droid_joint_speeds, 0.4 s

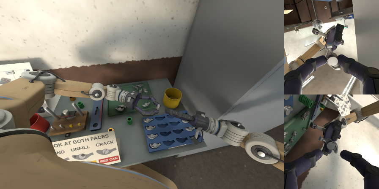R joints 66 36 -99 99 7 28 31, 363 32 976, -2 100 -2, -51 0 86, 30, tips 0 -24 146, 0 23 147. L joints 62 54 -95 102 4 43 -40, 360 87 974, 0 -100 0, 99 0 15, 15, tips 0 17 146, 0 -15 146. Torso joints 479. Base. Head 25 47. Camera 96 34 1347, 62 28 -73, 42 -91 0

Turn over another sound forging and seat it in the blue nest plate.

[-0.03, 0.01, 0.00, 0.06, 0.03, -0.09, -0.04, 0.76, 0.000, 0.000, 0.000, 0.000, 0.000, 0.000, 0.00, 0.00, 0.00, 0.00, 0.00, 0.00, 0.00, 1.00, 0.000, 0.000, 0.000, 0.000, 0.000, 0.000, 0.000, 0.000, 0.000, 0.000, 0.00, 0.00]
